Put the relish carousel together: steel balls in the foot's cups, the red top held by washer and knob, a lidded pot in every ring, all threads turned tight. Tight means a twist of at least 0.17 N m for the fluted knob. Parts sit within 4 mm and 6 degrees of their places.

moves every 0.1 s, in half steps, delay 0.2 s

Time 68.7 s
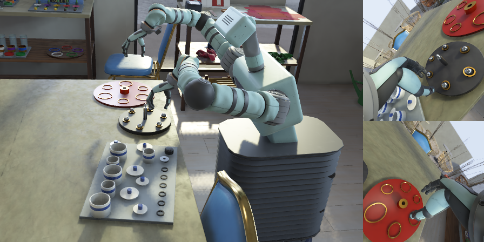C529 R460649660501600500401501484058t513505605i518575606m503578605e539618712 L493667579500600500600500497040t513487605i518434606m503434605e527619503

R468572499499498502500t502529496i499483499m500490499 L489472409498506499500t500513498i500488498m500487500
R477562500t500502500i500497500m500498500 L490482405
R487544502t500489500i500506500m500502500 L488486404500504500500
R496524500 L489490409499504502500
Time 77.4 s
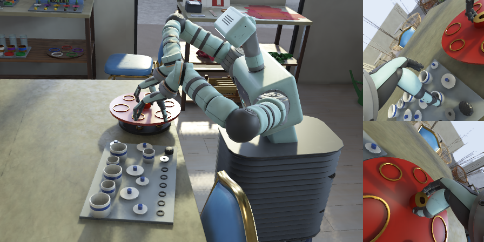C529 R480674595500600500400500507035t513516604i517564605m503563605e507611666 L488660536500600500599500489080t512510603i518412605m503410606e554626472

R503504502
R502504501
R502504501
R502504501
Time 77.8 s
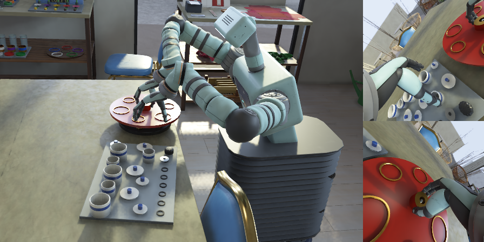C529 R480677595500600500400499507035t513516604i517564605m503563605e506612666 L488660536500600500599500489080t512510603i518412605m503410606e554626472

R503504502
R503504502
R502504501
R502502501
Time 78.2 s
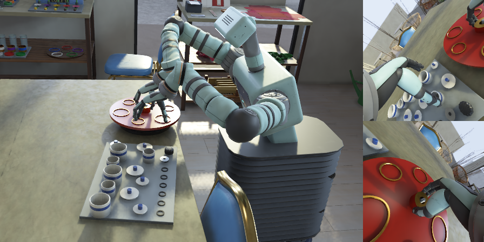C529 R479679595500600500400500507035t513516604i517564605m503563605e505613666 L488660536500600500599500489080t512510603i518412605m503410606e554626472

hold
Rt503527492m501490497
hold
hold
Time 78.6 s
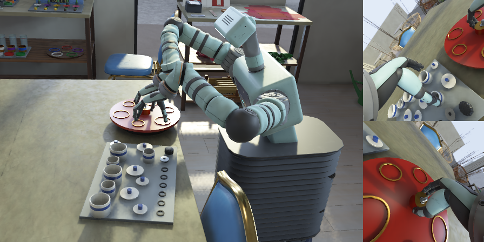C529 R479681595500600500400500507035t513516604i517564605m503563605e505614665 L488660536500600500599500489080t512510603i518412605m503410606e554626472

R502498501t502519496i499487498m501493498
R502500501t500506499i500496499m500498499
Rt500499500i500501500m500501500
Rt500499500i500501500m500501500
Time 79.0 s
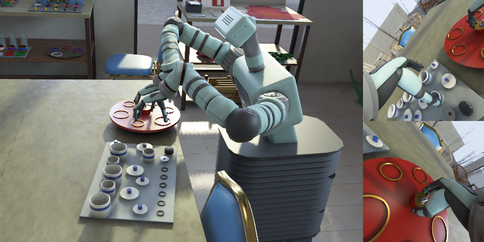C529 R479681595499600500400499507036t513516604i517564605m503563605e505614665 L488660536500600500599500489080t512510603i518412605m503410606e554626472

Rt500499500i500502500m500502500
Rt500498500i500502500m500503500
Rt500493500i500506500m500506500
Rt500490500i500509500m500508500
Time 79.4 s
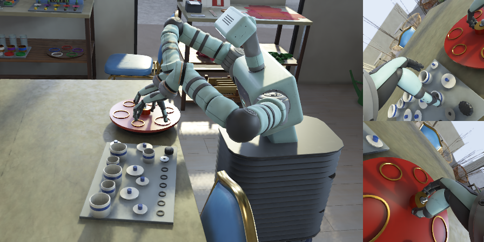C529 R479681595499600500400499507040t513513604i517566605m503565605e505615665 L488660536500600500599500489080t512510603i518412605m503410606e554626472

Rt500493500i500506500m500506500
Ri500502500
Li499499499m500502500
Li498499499m500520498
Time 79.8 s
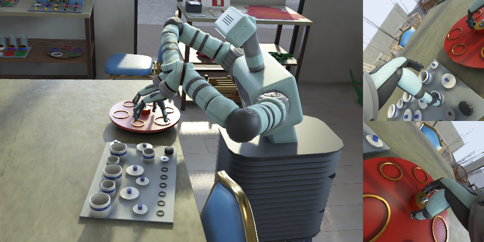C529 R479681595500600500400499507056t513505605i517574605m503573605e505615665 L488660536500600500599500489080t512510603i518412605m503410606e554626472

Li496498499m501543483
Li496497499m502545467
Lm502529465
hold
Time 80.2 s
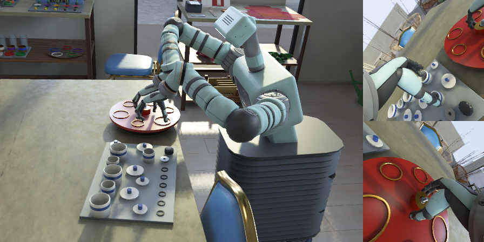C529 R479681595499600500400499507057t513504605i517574605m503574605e505615665 L488660536500600500599500489069t512510603i515413605m503444596e554626472

hold
Lm500502494
Lm500501495
hold
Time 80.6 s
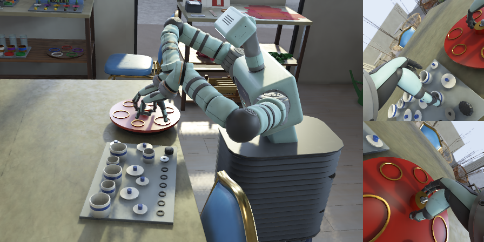C529 R479681595499600500400499507057t513504605i517574605m503574605e505615665 L488660536500600500599500489061t513510603i513411604m505463567e554626472

hold
hold
Le499492502
Re497504498 Le507470504
Le515454507
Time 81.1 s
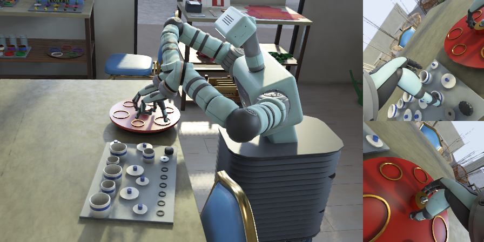C529 R479681595499600500400499507057t513504605i517574605m503574605e505615665 L488660536500600500599500489060t512510603i513411604m505464562e554626472

Le512454512
Le511456513
Le512454514
Le510454518
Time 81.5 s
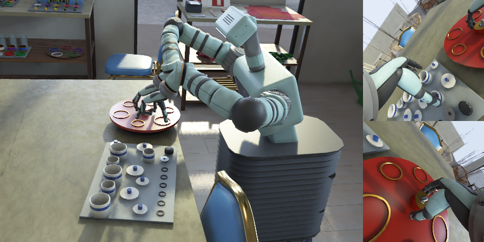C529 R480682595500600500400499507057t513504605i517574605m503574605e505615665 L489660536500600500599500489060t512510603i513411604m505464562e557617473

Le511452521
Le511450525
Le508452528
Le509450531
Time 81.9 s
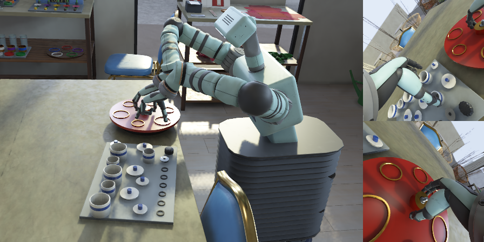C529 R479681595499600500400499507057t513504605i517574605m503574605e505615665 L488659536500600500599500489060t512510603i513411604m505464562e560606477

Le509446538
Le507456535
hold
hold
